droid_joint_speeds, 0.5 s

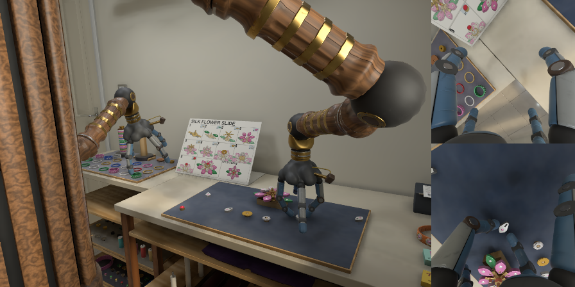R joints 66 57 -111 98 54 -77 -71, 585 -322 36, -1 0 -100, -38 92 0, 29, tips 0 -25 179, 144 0 160, 0 24 179, -143 0 160. L joints 6 0 10 120 5 -100 76, 583 353 144, 34 0 -94, 0 -100 0, 195, tips 0 110 179, 110 0 179, 0 -110 179, -110 0 179. Torso joints 492. Base. Camera -298 -603 470, 81 55 -21, 55 -83 -4

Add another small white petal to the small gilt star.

[-0.01, -0.01, -0.01, -0.02, -0.01, 0.02, -0.01, 0.89, 0.000, 0.010, 0.000, -0.002, 0.000, 0.002, 0.000, -0.010, 0.000, 0.000, 0.000, 0.000, 0.00, 0.00, 0.00, 0.00, 0.00, 0.00, 0.00, 0.00, 0.000, 0.000, 0.000, 0.000, 0.000, 0.000, 0.000, 0.000, 0.000, 0.000, 0.000, 0.000, 0.000, 0.000, 0.000, 0.000]
